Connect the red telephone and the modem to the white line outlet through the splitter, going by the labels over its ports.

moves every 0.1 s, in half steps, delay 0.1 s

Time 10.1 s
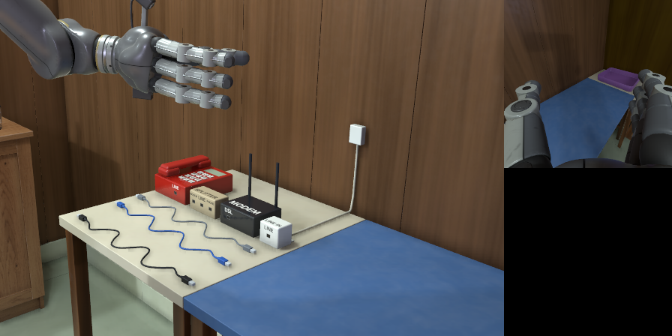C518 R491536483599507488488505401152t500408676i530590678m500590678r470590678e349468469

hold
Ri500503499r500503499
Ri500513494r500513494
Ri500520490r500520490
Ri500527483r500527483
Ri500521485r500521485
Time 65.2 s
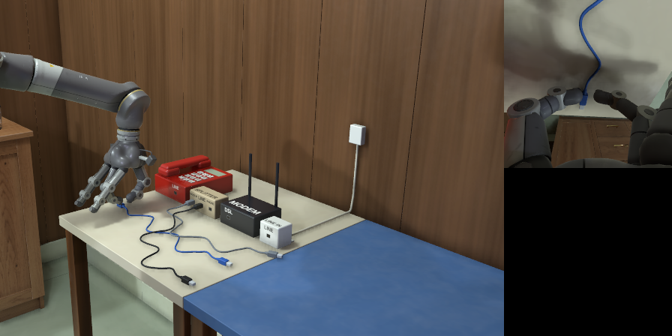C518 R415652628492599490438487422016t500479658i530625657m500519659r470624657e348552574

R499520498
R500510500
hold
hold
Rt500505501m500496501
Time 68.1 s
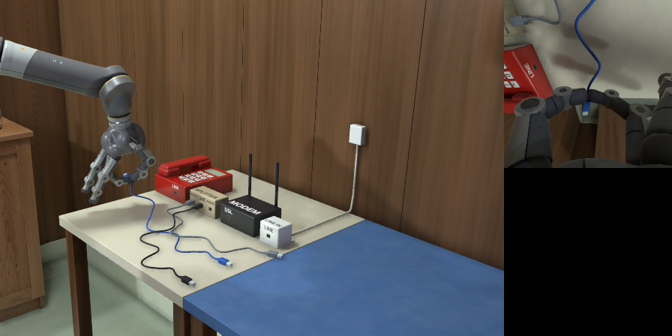C518 R420637628507597523415519450000t500488658i530615665m500508660r470615665e331542569

R512494500519530500500r500501499
R512496500515530502500r500501499
R510498501510530505500
R509498504508532509500
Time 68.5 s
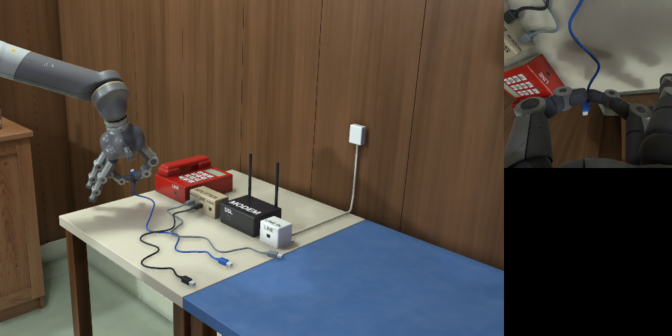C518 R422636629514593534406523474000t500488658i530617664m500508660r470616664e327540567

R513500502506534510500
R513502502505534511500e511498503
R511504503503532512500e515500505
R511504503504532514500e522496505
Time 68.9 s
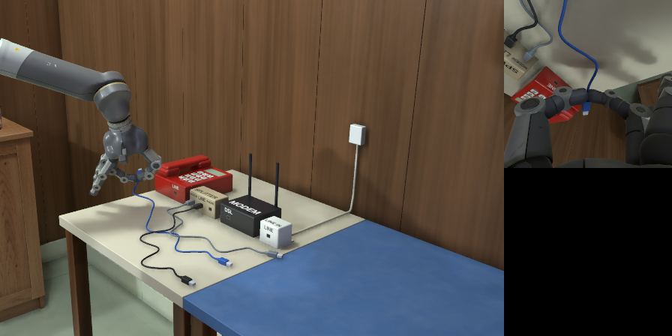C518 R425636629515593534401515500000t500488658i530617664m500508660r470616664e329539567

R513506502502532515500
R513506502499530517500
R512508504497530518500
R514510503496530521500
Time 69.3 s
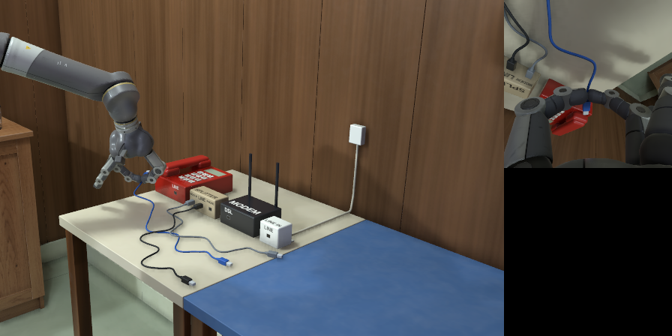C518 R427637630511594531403503524000t500488658i530617664m500508660r470616664e335537569

R514510503496528521500
R514512503494528520500
R512514504494528520500
R510518505491528520500
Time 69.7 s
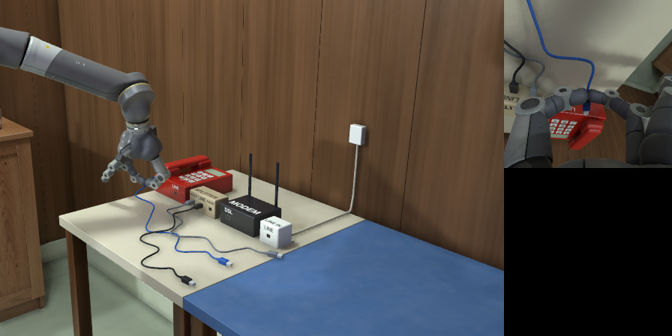C518 R430640631502597526412490546000t500488658i530617664m500508660r470616664e345537571

R513518506491526520500
R513518506492524517500
R512520504493522516500
R510522505496518512500
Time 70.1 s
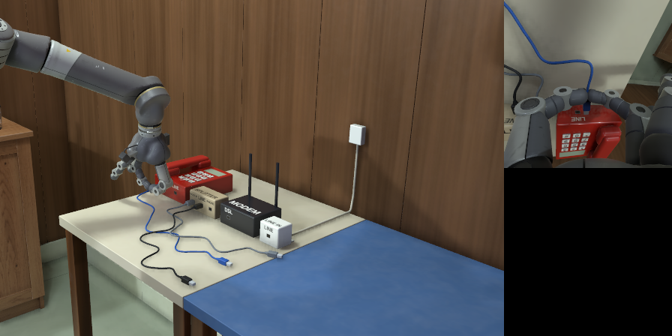C518 R432644632493598519424483563000t500488658i530617664m500508660r470616664e356539572

R511522507497510507500
R510522508499504503500
R509522506e510524505
R505514504i500499501r500498501
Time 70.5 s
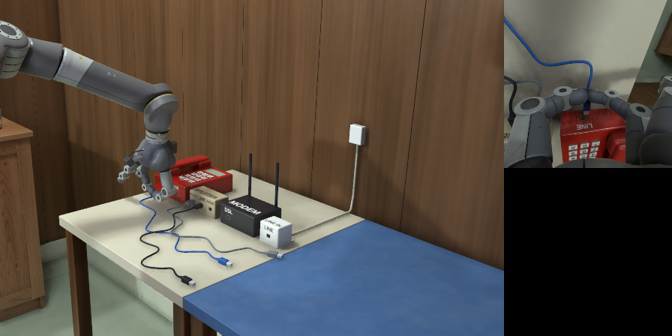C518 R434650633490598518430480569000t500488658i530617664m500508660r470616664e363543573

R502504503i500498501r500498502
R500500500i500499501m500494497r500497502
Ri500498501m500493496r500496503
R500500500t500504498i500497502r500495503
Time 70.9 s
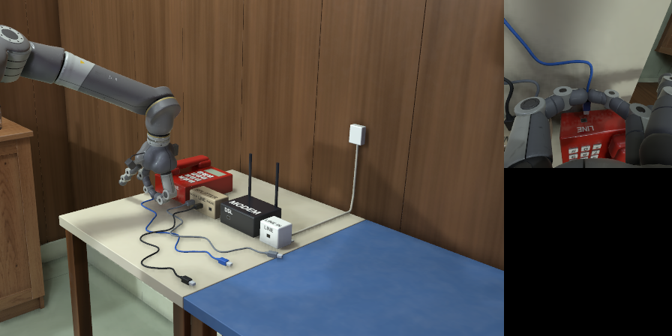C518 R435651634490598518430480569000t500488658i530616665m500508660r470613666e364545574

Rm500492496r500495503
R504500502499502498500t500505497i500495503m500491495r500494504
R507500508498506492500i500494504r500494504
R508500509497508490500t500506497i500493504m500490494r500494503
R508500509498506492500i500493504m500489493r500495503
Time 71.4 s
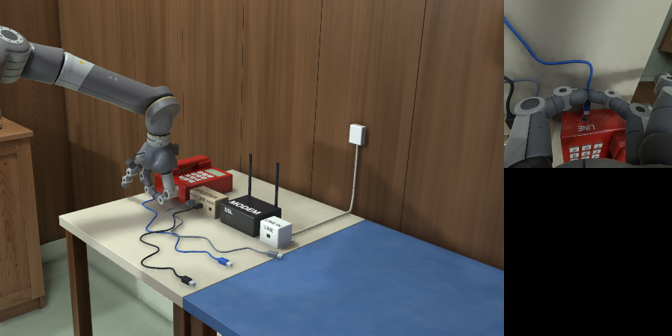C518 R436651635493598517431483570000t500488658i530609669m500508660r470606671e363546574

R510502508499504494500t500507496i500494504m500488493r500495503
R512502509i500493504r500495503
R510500508r500495502
R509498506500498500500i500497501
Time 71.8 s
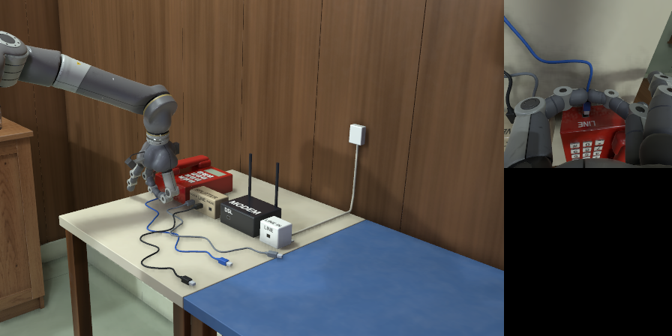C518 R438651637498599516433487573000t500488658i530602673m500508660r470600674e362548574

R505498504500496500500i500497501r500497501
R504500502502496499500i500497501
R505498504502496499500t500509495i500497501m500485491
R506498506500494500500t500510494m500483489
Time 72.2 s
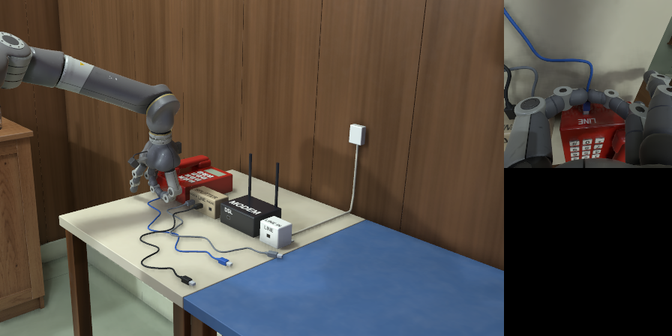C518 R439651638498599516431487571000t500488658i530597675m500508660r470596676e364549574

Rt500511494i500501500
Rt500511493i500502499m500482488r500502499
Rt500512493i500503499m500481488r500503499
Ri500503498m500480487r500504498
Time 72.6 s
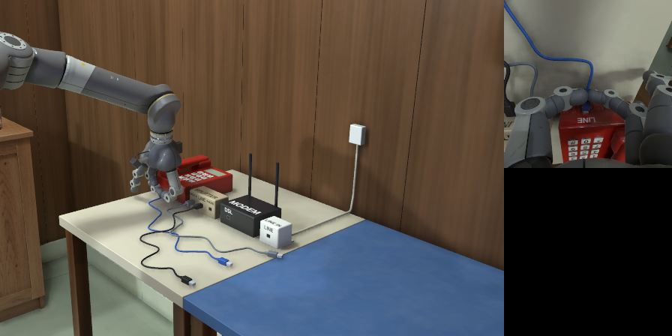C518 R440651638497599516429487569000t500488658i530597675m500508660r470596675e365549574

Rt500513492i500503498m500480486
R504498502500498500500i500502499m500479485r500502499
R505498504499496498500t500514491m500478485
R506498506501496497500m500478484
R506496506501496497500t500515491i500499501m500477484r500499501
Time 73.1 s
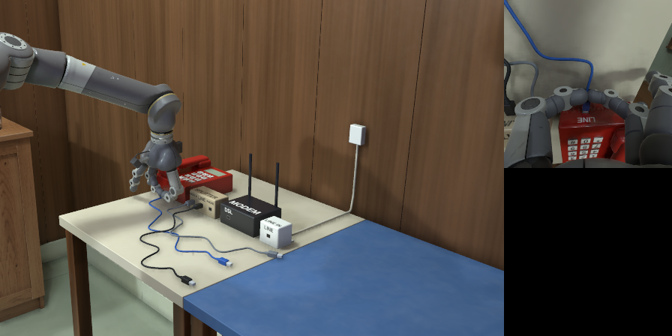C518 R440651638497599515428487568000t500488658i530600674m500508661r470600674e365550575

R509496506501496497500t500515490i500498501m500476483r500498501
R509496506500494500500i500497501r500497501
R510496508500494500500t500516489i500497501m500475481r500497501
R513496511i500498501m500474481r500498501
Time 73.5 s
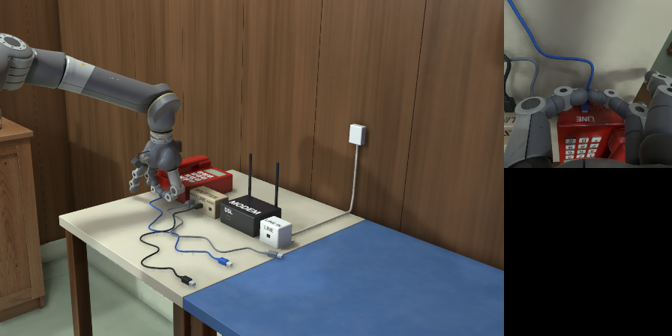C518 R440651638498599515426488566000t500488658i530598675m500508661r470598675e366550575

R517496516501498497500i500498501r500498501
R519496516
R518496515
R520494514t500515490m500476483
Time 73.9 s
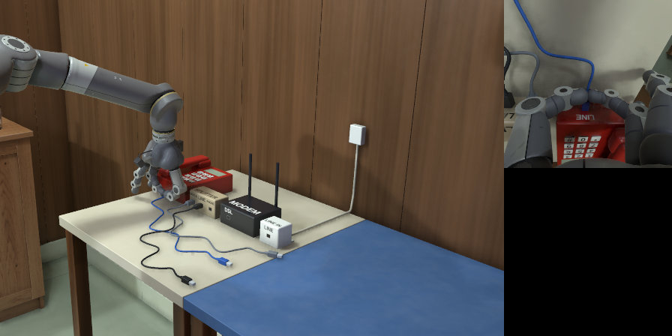C518 R441651639498599514424489564000t500488658i530596676m500508661r470596676e367551575

R514494512t500513492i500501500m500479486r500501500
R510496508t500511493i500504498m500482488r500503498
R503498505t500509494i500506497m500486491r500506497
R499500503t500506496i500508496m500489494r500508496
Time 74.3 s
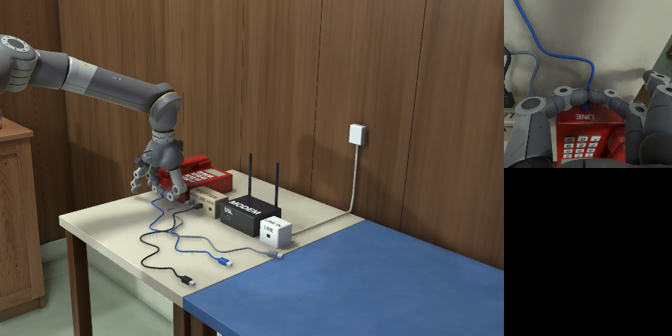C518 R441651639498599514424489564000t500488658i530597675m500508661r470597675e367551575

R498500501t500504497i500510495m500493496r500510495
R497502499t500504498i500510494r500511494
Ri500509494r500509494
Rt500505497m500492495
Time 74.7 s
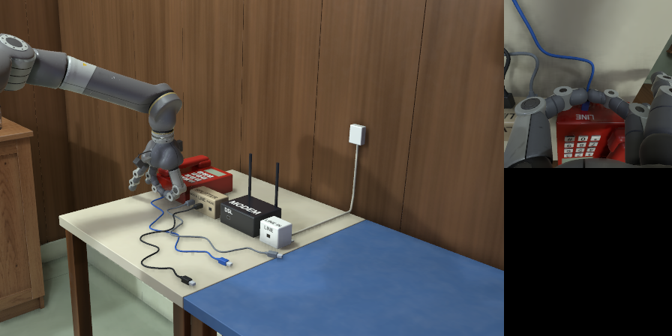C518 R441651639499599515424489564000t500488658i530608670m500508661r470608670e366550575

Rt500506497m500491495
Ri500501500
Rt500507496m500490494
Rt500505497i500499500m500492495
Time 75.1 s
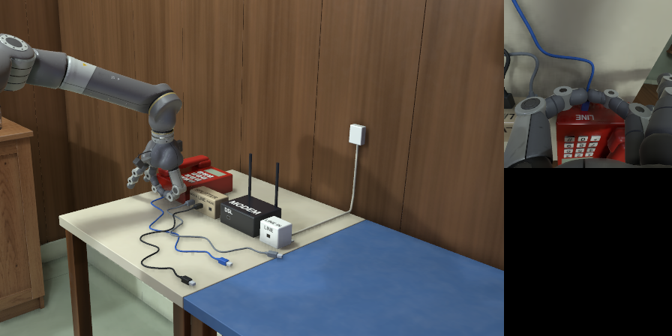C518 R441651639499599515424489564000t500488658i530614666m500508661r470613666e366550575

Rt500498498i500504497m500501497r500505497
Rt500490500i500510492m500511499r500509493
Rt500487501i500511491m500515500r500510492
Rt500489500
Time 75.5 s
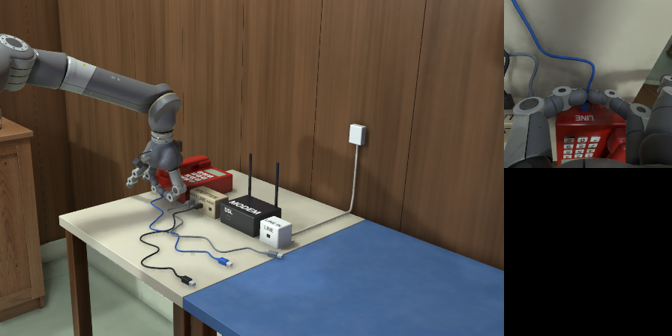C518 R440651639498599515424489564002t500485657i530619662m500510659r470618663e366550575

R502498499t500494500
hold
hold
hold
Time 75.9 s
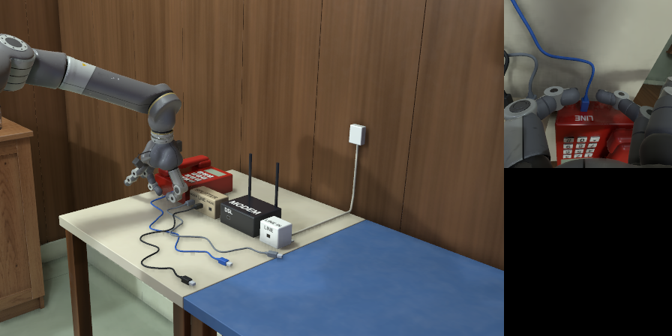C518 R440651639499599515424489564025t500475658i530623659m500523660r470624657e366550575

hold
R500492493
R503478482
R509468462502502499500
R521468438502506499500
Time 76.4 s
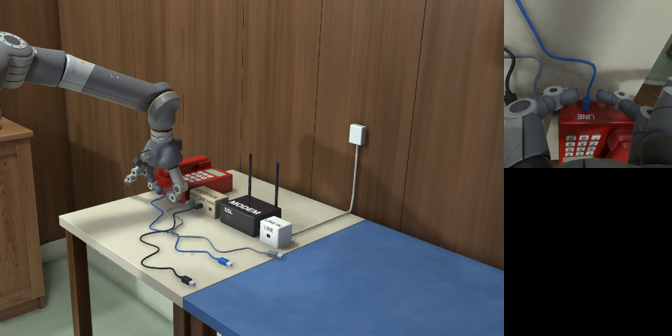C518 R441649637499599515424489564025t500474658i530623659m500523660r470624657e365548574

R527474425505512497500e474466492
R530480426511522491500e461472493
R531486427513528487500
R530490426514530485500
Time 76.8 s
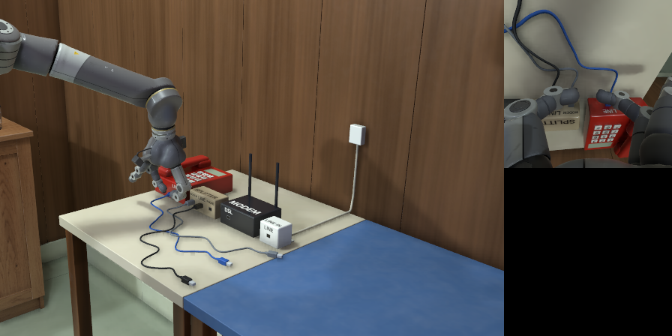C518 R447643622504598520431488571025t500474658i530623659m500523660r470624657e359540573

R533490426513532487500
R532492425511532491500e476490496
R535494423508534493500
R535498423506536499500
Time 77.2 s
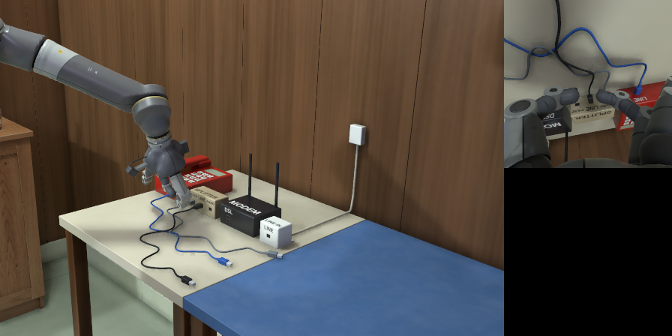C518 R454641606518594528448485584025t500474658i530623659m500523660r470625657e352536571

R535498423505536504500
R536498420504536507500
R535498423503534505500e529492498
R534500428503534505500e528498500
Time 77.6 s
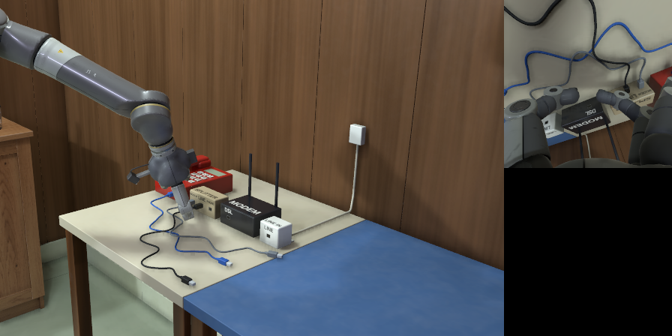C518 R462640588525593526474480594025t500474658i530623659m500523660r470625657e356532570

R533502431503536505500e531496497
R533502431503536505500e533494496
R531500432503536505500e533494496
R529502436505536504500e535494495
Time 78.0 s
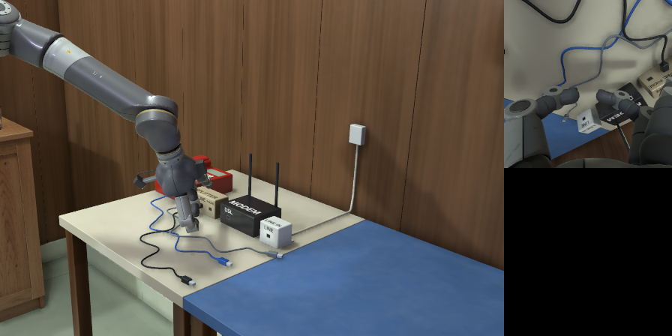C518 R469640572527594522501477597025t500474658i530623659m500523660r470625657e363531569

R527504444508536505500e535494495
R524506448508534505500e536496494
R521506454508532505500e534496494
R516506465508530505500
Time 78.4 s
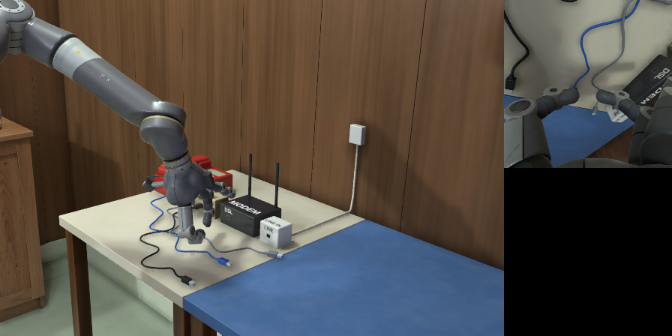C518 R476641559529594519529472592025t500474658i530623659m500523660r470625657e371529568

R510506478507524503500
R507506489504516502500
R502504496502510503500
R500500500501504502500
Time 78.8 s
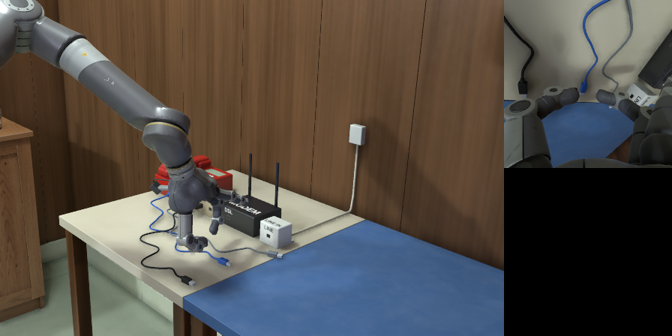C518 R478643554530594518546469583025t500474658i530623659m500523660r470625657e376528567

hold
hold
hold
R503506501499500505500t500503499i500502498m500498499
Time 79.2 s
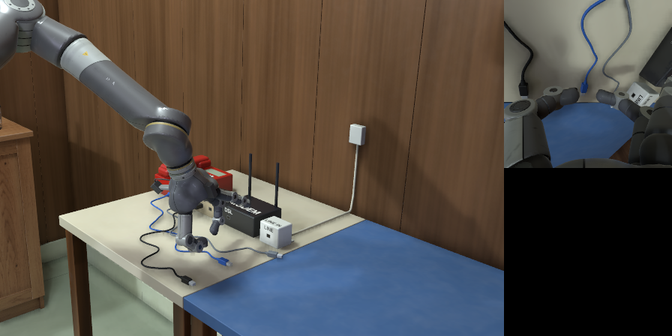C518 R478643554530594518548469582025t500474658i530623659m500523660r470625657e377528567

R505512501496498512500t500507497i500499500m500491496r500496503
R512520504493498519500t500502499i500502498m500498499r500499500
R516524507493498523500t500506498i500501499m500492497r500496503
R516528507493498523500t500500501i500505495m500501502r500503498
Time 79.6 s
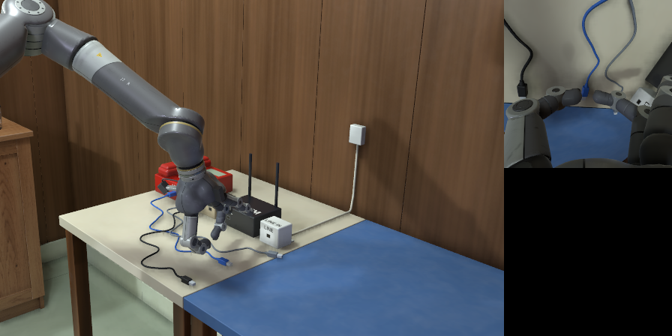C518 R480646554519597515550477584016t500478656i530620661m500518658r470622659e382529566

R515530505494498520500t500501500i500503497m500496499r500501500
R509528504496498512500t500499501i500505496m500503502r500502498
R504528502499500505500t500499501
R502524503
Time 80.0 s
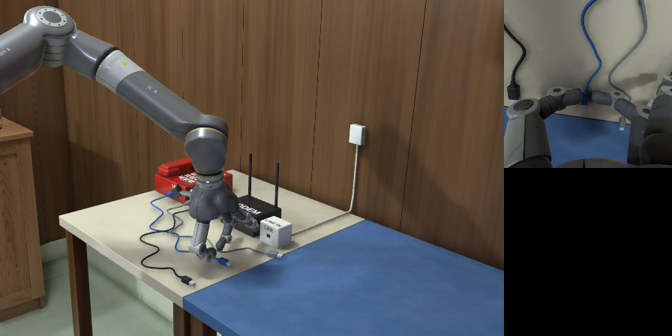C518 R482653555507599510551488585014t500479657i530620661m500517659r470623658e393535565

R502522503i500504496e503520505
R501512502
hold
R500502500i500504496
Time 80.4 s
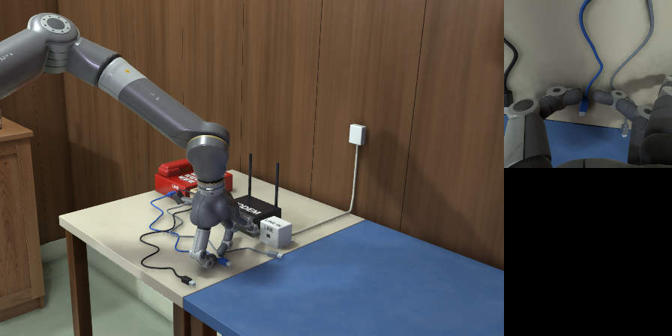C518 R482656556506599511551488585016t500479657i530622660m500518660r470624657e394538565

hold
Rt500504501i500503497m500496500
hold
Rt500504501m500496501
Rt500504501m500496501
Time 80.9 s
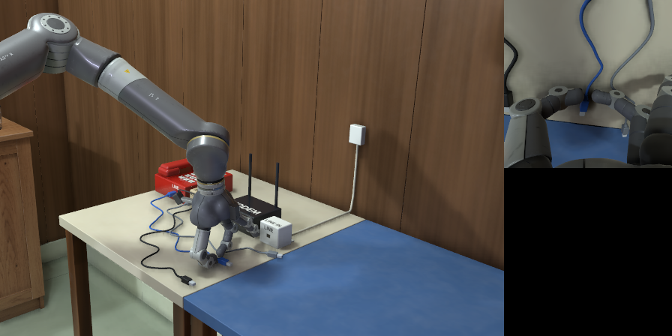C518 R482656556506599511551488585010t500482657i530621661m500515660r470624657e394538565

Rm500495500
Rt500503500m500494499
Rt500504500m500494499
Rm500496500
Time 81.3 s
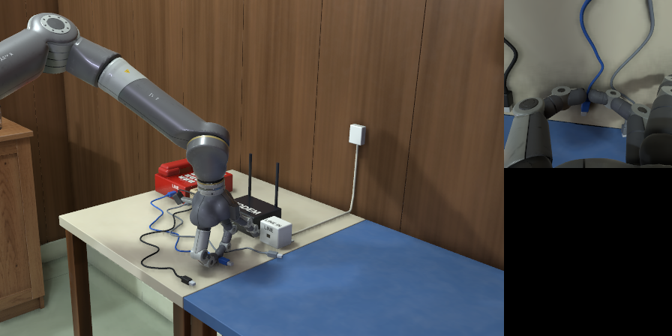C518 R482656556506599511551488585000t500486658i530621661m500510660r470624657e394538565

Rt500499500m500500501
Rt500502498i500503497m500495497r500498502
Ri500501499m500494497r500497503
R500500500t500503499r500496504
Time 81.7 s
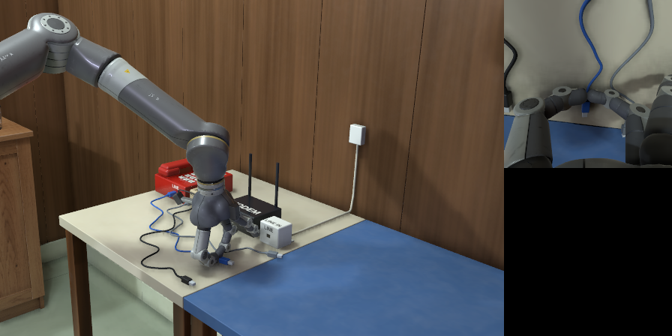C518 R482656556506599511551488585000t500487657i530620661m500508660r470623658e394538565

R500494500i500501499r500495504
R498478504i500501499r500494505
R495462510500498500500i500500499r500494504
R485454525501494497500t500503498i500500499m500494496r500494504
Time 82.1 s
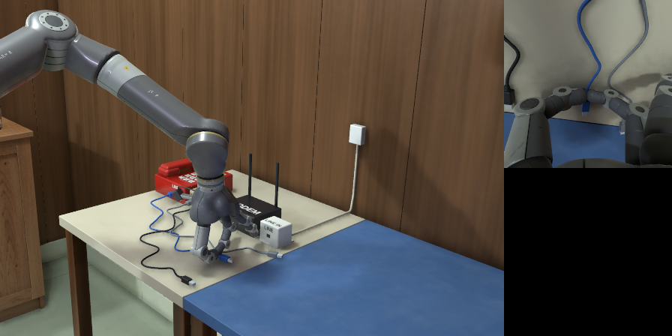C518 R482653557507599511551487585000t500487658i530617664m500508660r470617663e393537565

R477454540502490492500t500504498i500500499r500494504
R475464543502482485500t500503499m500495497r500497502
R477478540504474479500i500505496r500499501
R482486536505472478500e442496512
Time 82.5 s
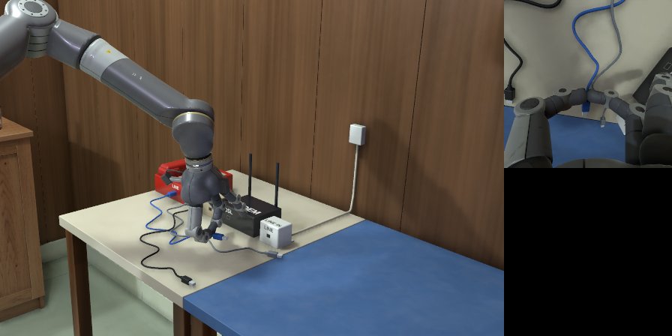C518 R477644565514598514540482590000t500487658i530611668m500508660r470611667e383530566

R481492535504470479500r500501500
R480494536502470480500r500501499
R479494539501468483500i500505496r500501499
R480496540499466487500r500501499
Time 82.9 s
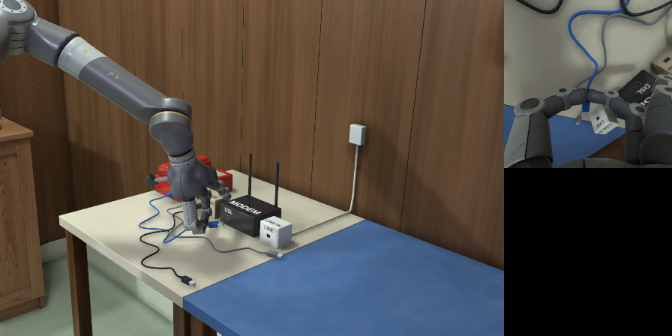C518 R473642573525595521515475596000t500487658i530613666m500508660r470612667e371529568

R480500540495466489500i500505496r500502499
R480502540495466491500i500505496r500502499e472516508
R481502542494466494500r500502499
R483502541492466498500r500501499
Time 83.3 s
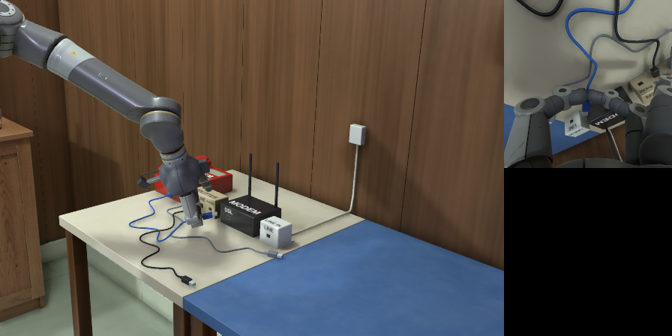C518 R469642582526593525487478597000t500487658i530616664m500508660r470615665e364531570

R484504540491466501500i500503497r500501499
R485508537493466504500
R487508536494466509500i500503497
R488508535491466512500
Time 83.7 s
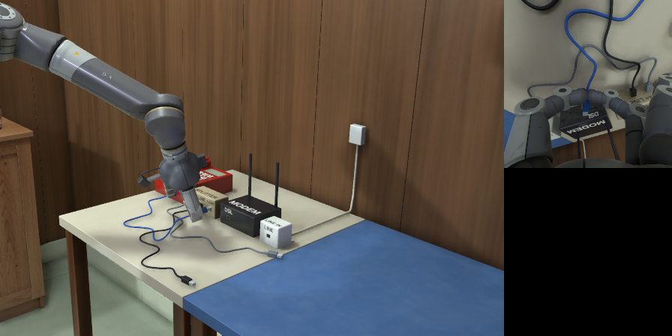C518 R465643591518595525461484591000t500487658i530615665m500508660r470616664e364533570

R488508535492468514500e534514503
R489510532494470513500
R493512527494472513500
R497512525496474512500
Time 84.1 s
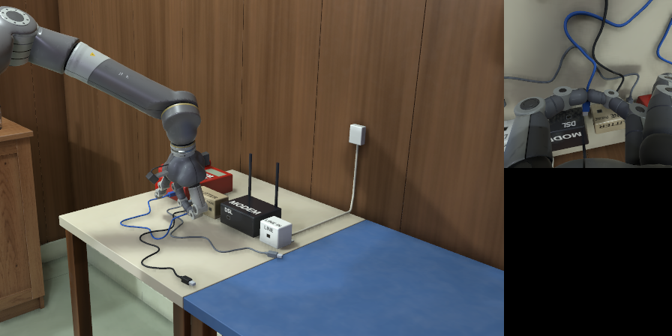C518 R462646598503598521442485580000t500487658i530614666m500508660r470616664e371536571

R499510522497478511500
R498510520498484508500
R501512518498488508500
R503516517500492504500
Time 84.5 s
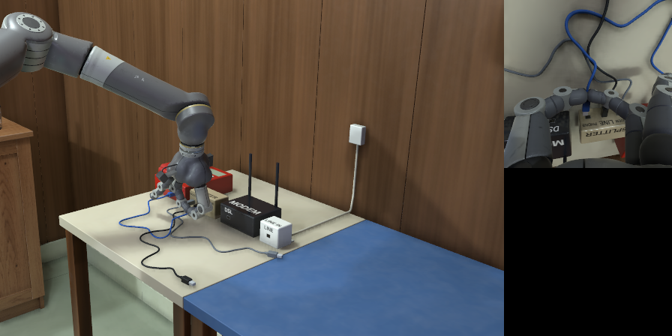C518 R462648603493598518431482570000t500487658i530614666m500508660r470616664e379539570

R508514514i500505496r500499501
R503508510i500504497r500498502
Rt500503498m500494497r500496502
Rt500504498i500501499m500493496r500497502
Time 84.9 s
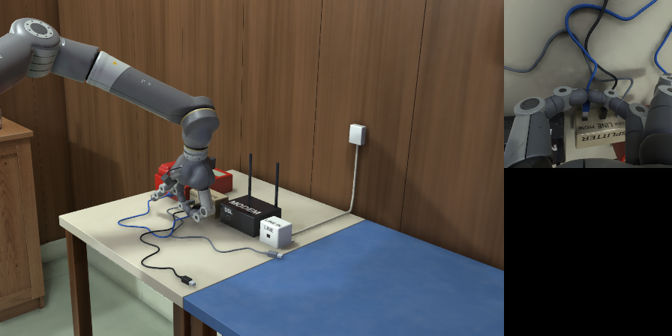C518 R463651606491598518430481569000t500487658i530616664m500508660r470615665e382541570

R499500498500500500500i500498501r500496502
R500500500t500505497i500497502m500492495r500494504
R506500506496500500500i500495504m500491495r500493504
R509500511492502502500t500506497i500493505m500490494r500493504
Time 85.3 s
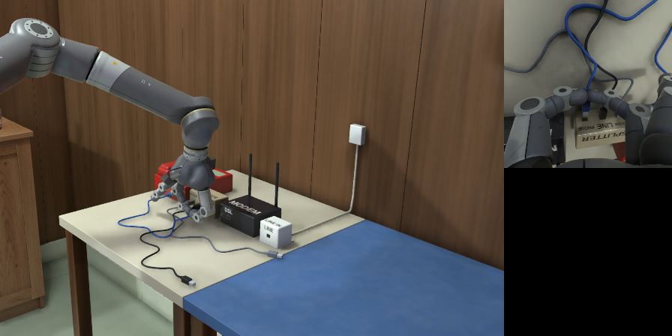C518 R463651606491598518430481569000t500487658i530615665m500508660r470609669e382541570

R509500511492502502500i500494504r500494503
R508500509t500507496i500498501m500489493r500495503
R508498509498500501500i500497502m500488493r500495503
R510500508i500495503r500495503
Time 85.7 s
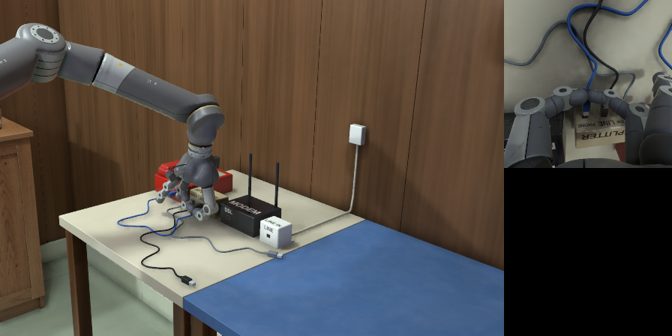C518 R465651608490599513431483570000t500488658i530609669m500508660r470602673e385544570

R510500508500498500500i500494503r500495503
R509500506502496499500i500496502r500496502
R506498506t500508495i500496502m500486491
Rt500510494i500495503m500484490
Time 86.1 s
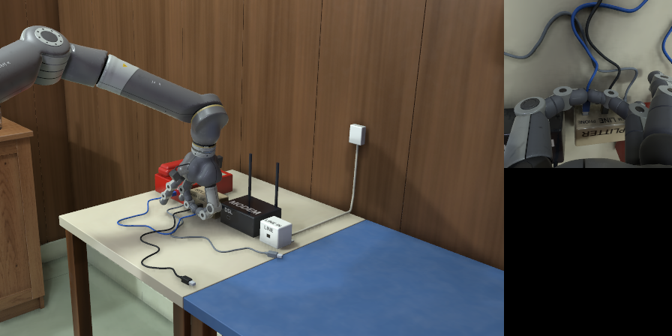C518 R466651609489599513430484569000t500488658i530603673m500507660r470596676e388545570

R503498505500500500500i500496502
Rm500483489r500502499
Rt500511493i500500499m500482488r500503498
Ri500502499r500504498
